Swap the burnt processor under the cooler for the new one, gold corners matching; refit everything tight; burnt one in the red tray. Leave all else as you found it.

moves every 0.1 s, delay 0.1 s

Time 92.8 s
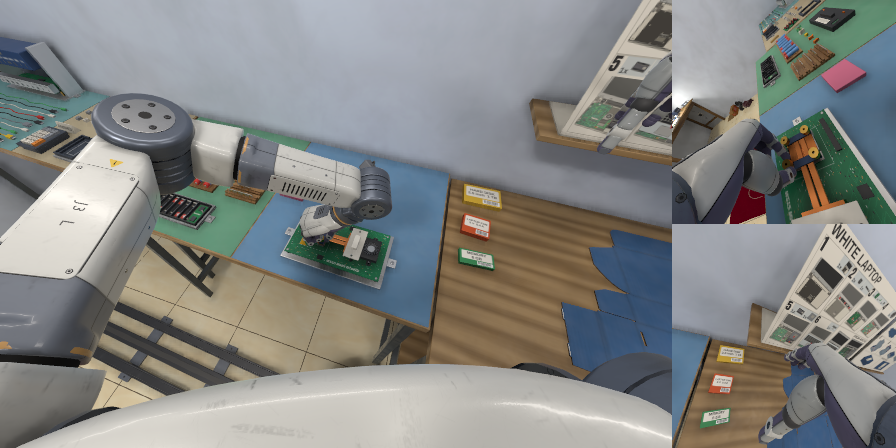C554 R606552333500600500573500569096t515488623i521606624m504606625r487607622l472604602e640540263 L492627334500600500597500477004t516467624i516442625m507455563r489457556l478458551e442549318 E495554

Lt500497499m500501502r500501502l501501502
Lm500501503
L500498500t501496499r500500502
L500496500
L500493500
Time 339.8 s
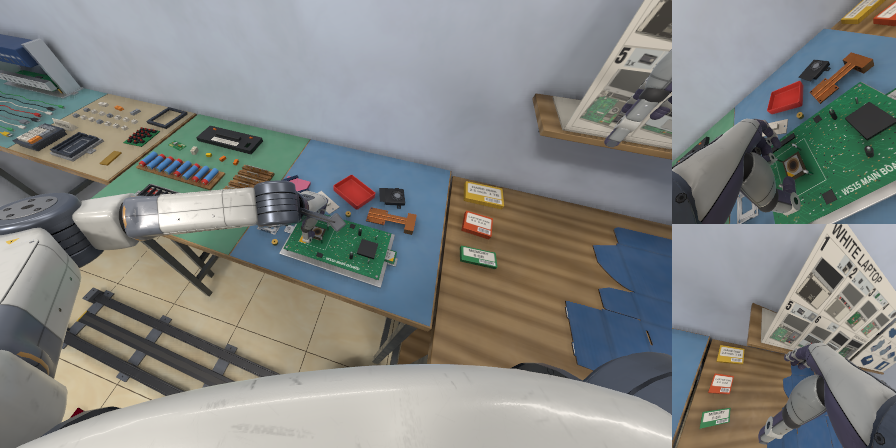C554 R606549333500600500572500569096t515488623i521606624m504606625r487607622l472604602e639539264 L489626342500600500466500406029t516483607i516423608m506456574r490460566l479461560e399573300 E495554

hold
L500503500
L500506500
L500511500
L500514500
L500516500
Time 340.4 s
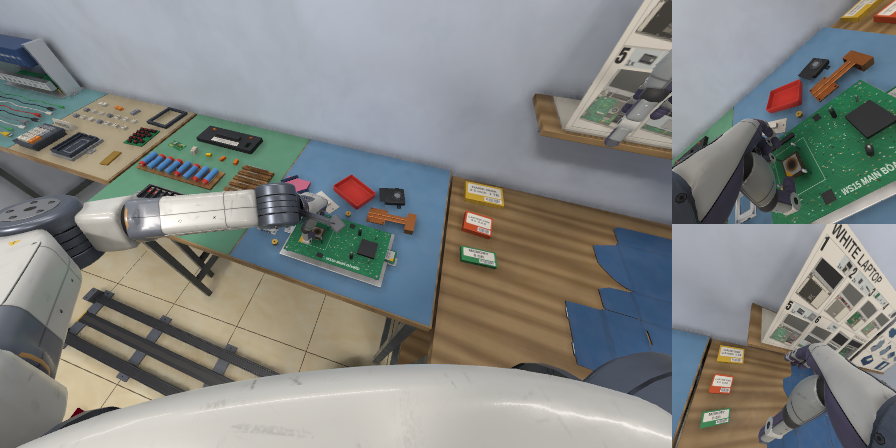C554 R606549333500600500572500569096t515488623i521606624m504606625r487607622l472604602e639539264 L489628342500600500466500406029t516483607i516423608m506456574r490460566l479461560e399574300 E495554

L500516499
L500512500
L500508500
hold
hold
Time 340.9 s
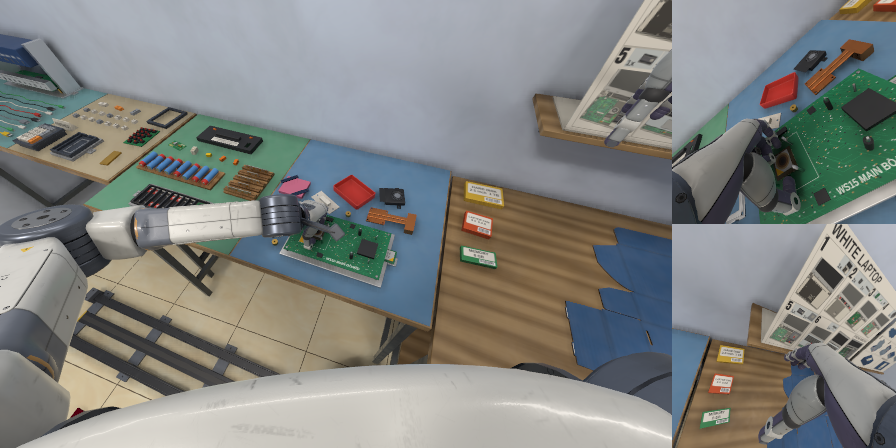C554 R606549333500600500572500569096t515488623i521606624m504606625r487607622l472604602e640539264 L489635342500600500466500406029t516483607i516423608m506456574r490460566l479461560e399578299 E495554

hold
Lt500494499i500505500
hold
Li501505500
Lt501498500i501505500
Lt500503500i501505500
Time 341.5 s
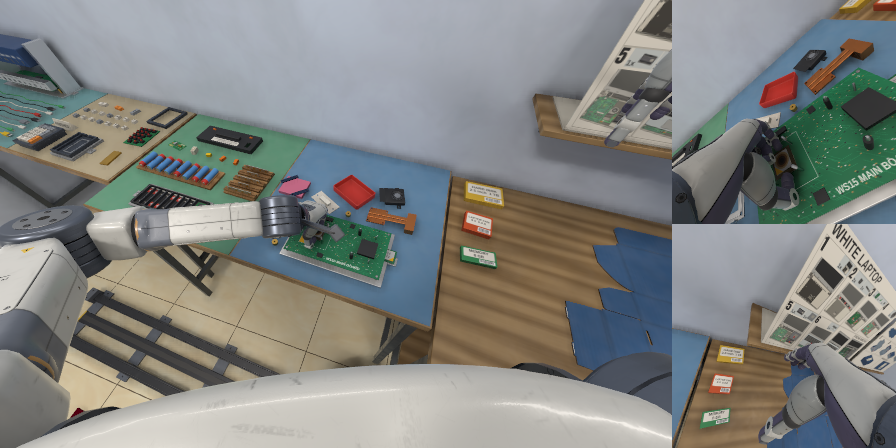C554 R606549333500600500572500569096t515488623i521606624m504606625r487607622l472604602e640539263 L489635342500600500466500406021t516478606i517428608m506456574r490460566l479461560e399578299 E495554

Lt500503500i500501500
Lt500500499i500500499m500500499r500500498l500500499
Lt500499500i500501499m500500497r500500497l500500498
L500499500t500498500i500502499r500500497l501500497
L500497500m500500497r500500497
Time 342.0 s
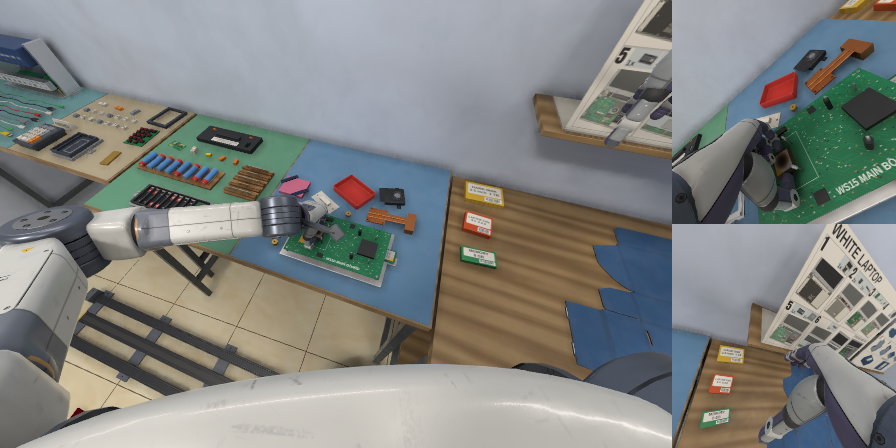C554 R606549333500600500572500569096t515488623i521606624m504606625r487607622l472604602e640539263 L489635342500600500466500406021t516479606i517430607m506456572r490460564l478461558e399578299 E495554

L500493500t500498500i500502500r500499498l500499498
L500488500i500502500m500500498
L500484500
L500483500t500498499i500503499r500500499
L500485500
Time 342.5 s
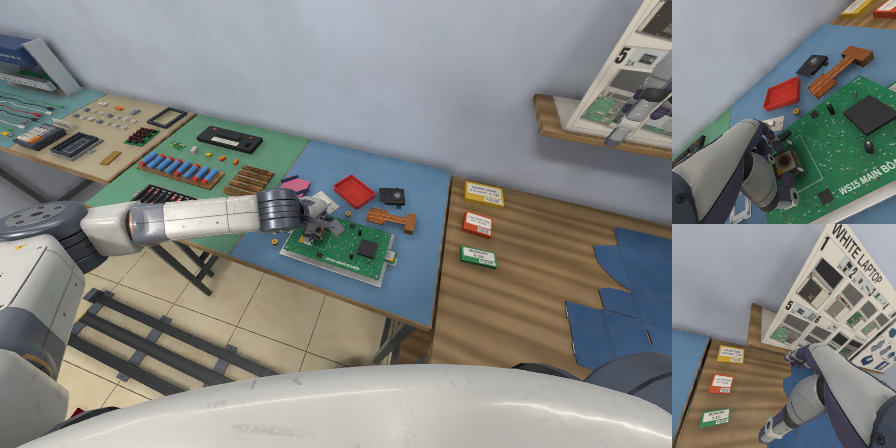C554 R606549333500600500572500569096t515488623i521606624m504606625r487607622l472604602e639539263 L489630342500600500466500406019t517478607i517431608m506456569r490459562l478460556e399576299 E495554

L500489500e500491503
L500494500
hold
hold
hold
L501497502500499500500
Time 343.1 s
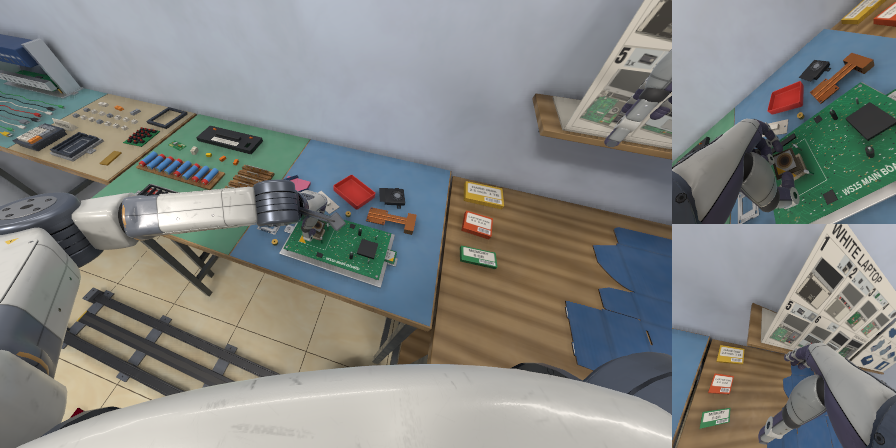C554 R606549333500600500572500569096t515488623i521606624m504606625r487607622l472604602e639539264 L489626342500600500466500406019t517478607i517430608m506456569r490459561l478460555e399573300 E495554

L504495506500498500500
L511494517500494500500
L519495529500489500500
L527500541500485500500
L531506548500482500500e553503523
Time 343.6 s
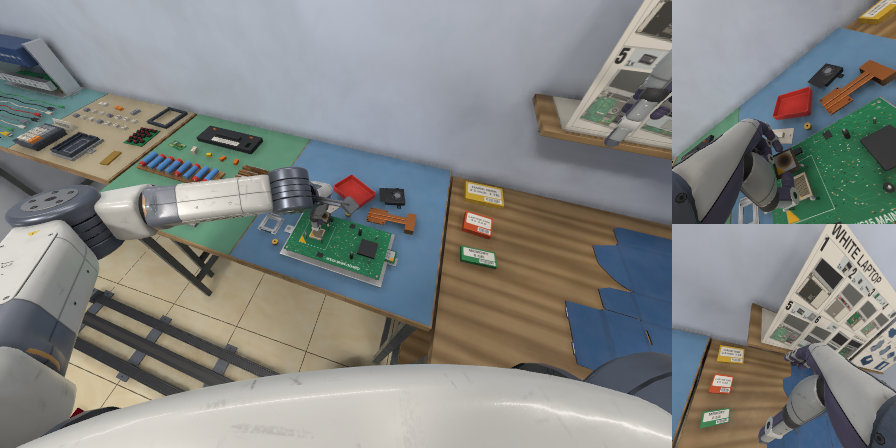C554 R606549333500600500572500569096t515488623i521606624m504606625r487607622l472604602e640538264 L494624350500600500476500403019t517478607i517430608m506456569r490459561l478460555e405573304 E495554

L533511551500481500500
L533513552500481500500
L532514550501481500500
L529513545501483500500
L522509534501487500500
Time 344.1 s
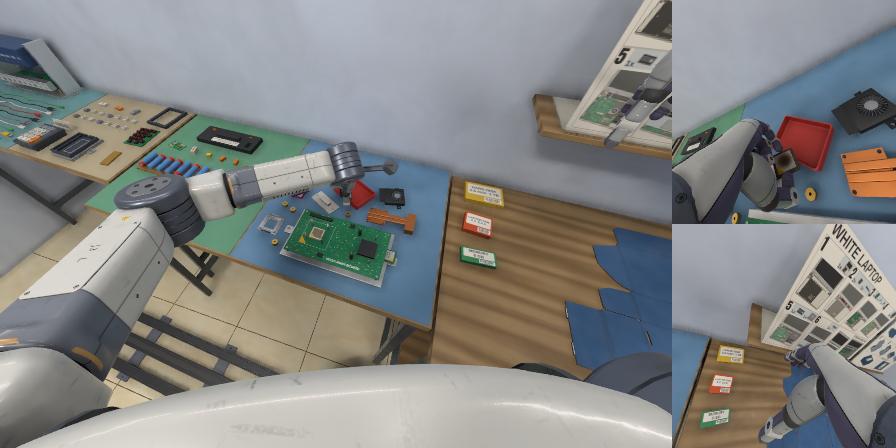C554 R606549333500600500573500569096t515488623i521606624m504606625r487607622l472604602e640539263 L510630374500600499507499400019t517478607i517430608m506456569r490459561l478460555e433576313 E495554

L515506523501491500500
L507503512
hold
hold
hold
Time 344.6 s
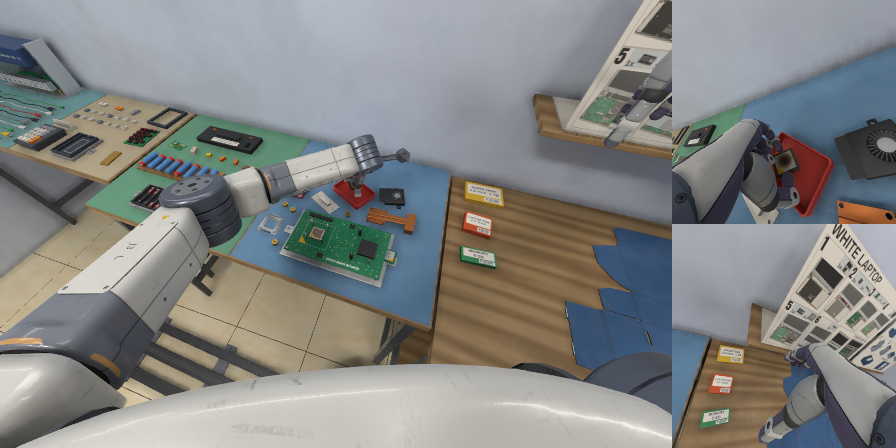C554 R606549333500600500572500569096t515488623i521606624m504606625r487607622l472604602e639539263 L515632383501600499518499402019t517478607i517430608m506456569r490459561l478460555e448576314 E495554

hold
L501502501
L501505502500499501500
L501509502
L501512502e505501499
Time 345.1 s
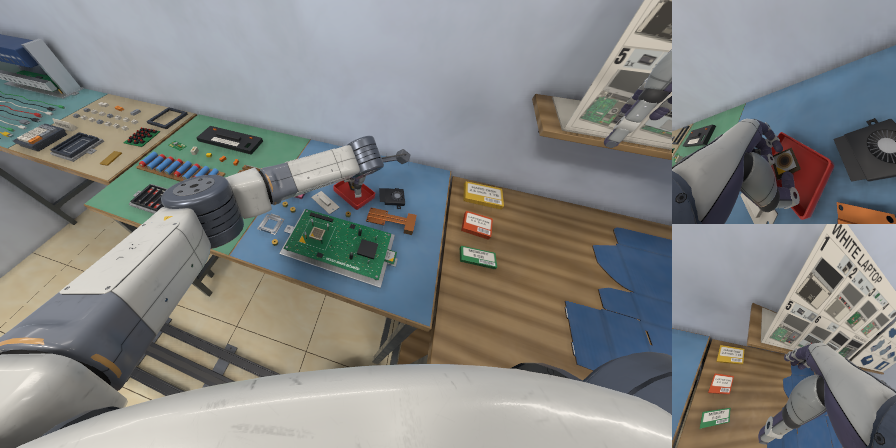C554 R606549333500600500572500569096t515488623i521606624m504606625r487607622l472604602e640539263 L516633383500600500519500402019t517478607i517430608m506456569r490459561l478460555e449577314 E495554

L500514501501500500500
L500514500
L500512500
L500509500t499499500
Lt499500500i500501500
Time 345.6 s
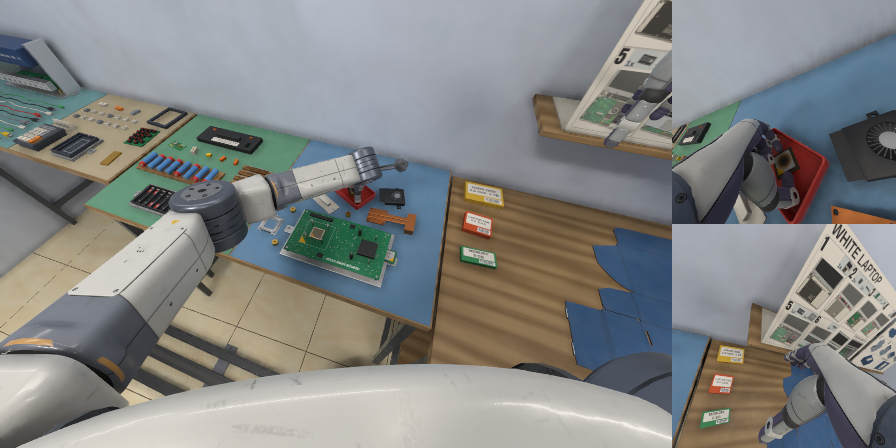C554 R606549333500600500572500569096t515488623i521606624m504606625r487607622l472604602e640539263 L516639384500600500519501402019t517478607i517430608m506456569r490459561l478460555e451579313 E495554

Lt500501500i500499500
Lt500502500i500497500
L500501500t500502500
Lt500501500m500500501r500500501l500500501
Lm500500502
Li499499500r500500501
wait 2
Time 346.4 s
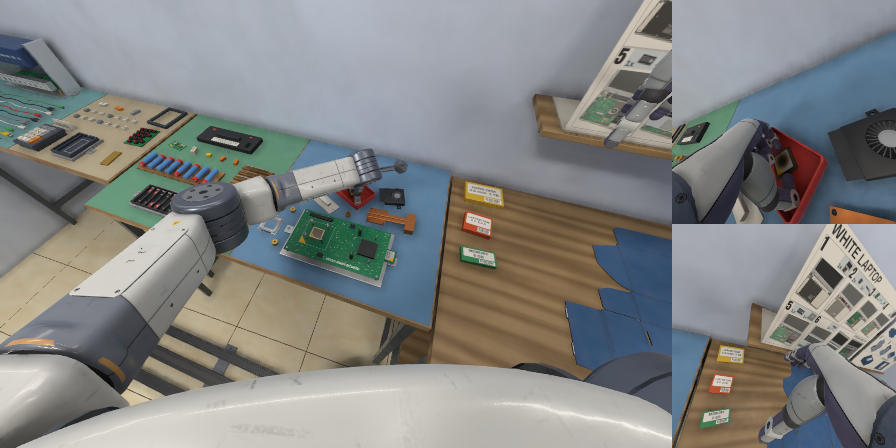C554 R606549333500600500572500569096t515488623i521606624m504606625r487607622l472604602e640539263 L516640384500600501519501402022t516480607i517427607m506456571r490459562l478460556e451579313 E495554

L500496500
L500491500
L500484500m500500501r500500501l500500501
L500479500m500500502r500500502
L500481500t500499500m500500503l500500502
L500487500r500500502
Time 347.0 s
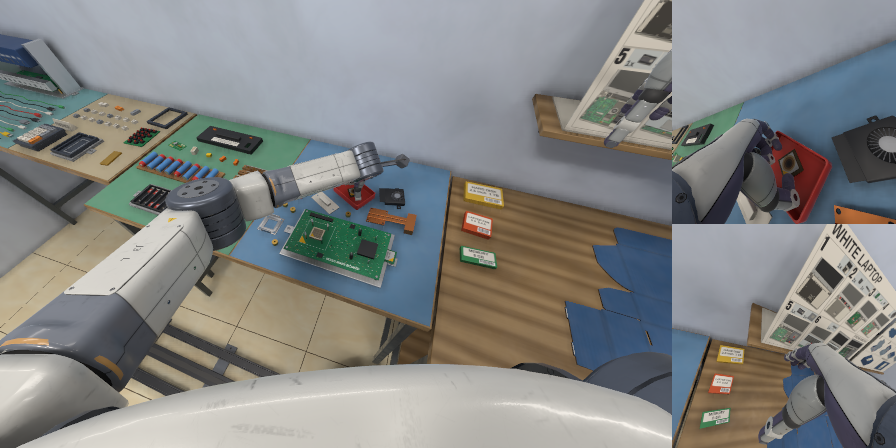C554 R606549333500600500572500569096t515488623i521606624m504606625r487607622l472604602e640539263 L516635384500600501519501402023t516480607i517427607m506456572r490459563l478460557e450577314 E495554

L500494500l501500501
Lr500501502
Ll501501501
L500500500
hold
L500498500
L500495500
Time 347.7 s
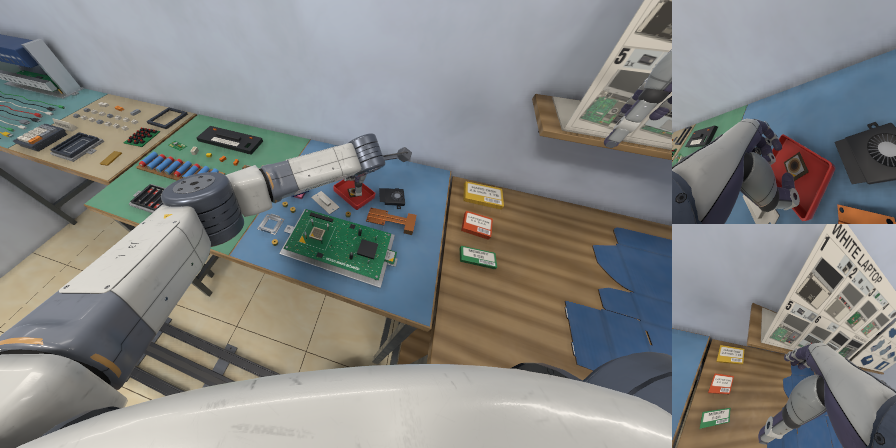C554 R606549333500600500572500569096t515488623i521606624m504606625r487607622l472604602e640539263 L516631383500600501519501402022t516479607i517427607m506456574r490460566l479461559e450576314 E495554

L500489500
L500483500
L500482501
L500485501e499489503
L500491500
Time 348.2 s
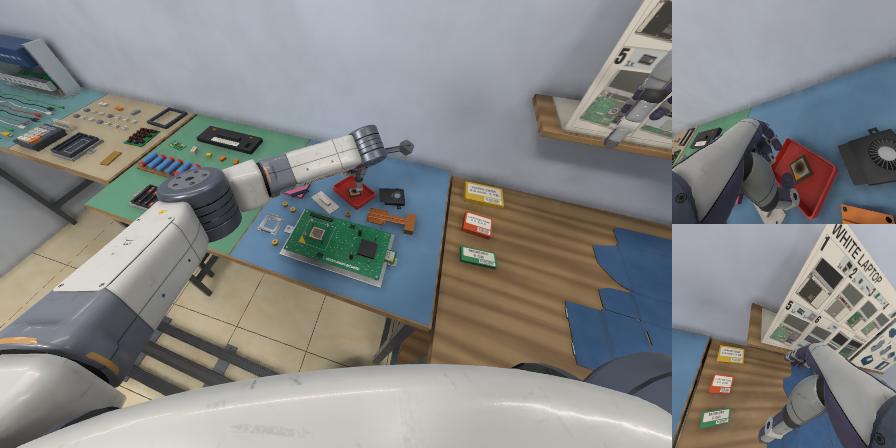C554 R606549333500600500572500569096t515488623i521606624m504606625r487607622l472604602e640539263 L516625384500600501519501402022t516479607i517427607m506456574r490460566l479461559e449573315 E495554

hold
L500499500
L500499500
hold
B500500499
B500500491
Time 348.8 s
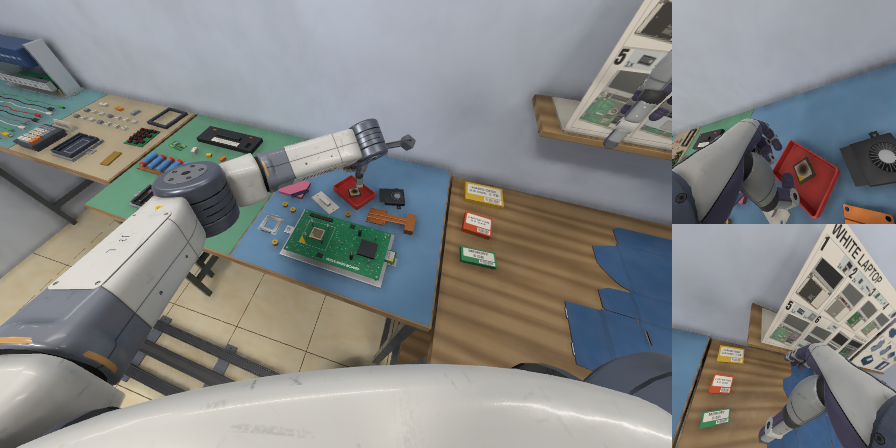C554 R606549333500600500573500569096t515488623i521606624m504606625r487607622l472604602e640539263 L516623384500600501519501402022t516479607i517427607m506456574r490460566l479461559e448571315 E495554

B500500477
B500501460
B500501446
B501501435
B501501429
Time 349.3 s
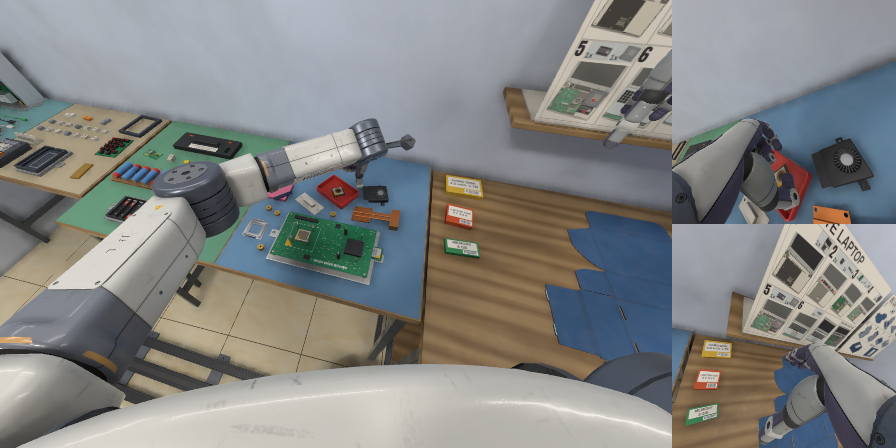C554 R606549333500600500573500569096t515488623i521606624m504606625r487607622l472604602e640539263 L516623384500600500519500402022t516479607i517427607m506456574r490460566l479461559e449571315 E495554

B500502428
B500501430
L499499499500500500500 B500501439
B500501450
B500501464
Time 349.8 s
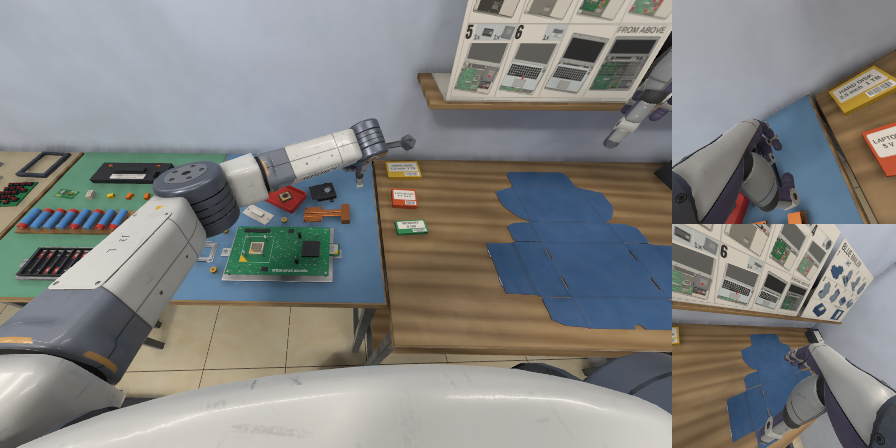C554 R606549333500600500572500569096t515488623i521606624m504606625r487607622l472604602e639539263 L516623384499600500519500402022t516479607i517427607m506456574r490460566l479461559e448571316 E495554

B500500481
hold
hold
hold
hold
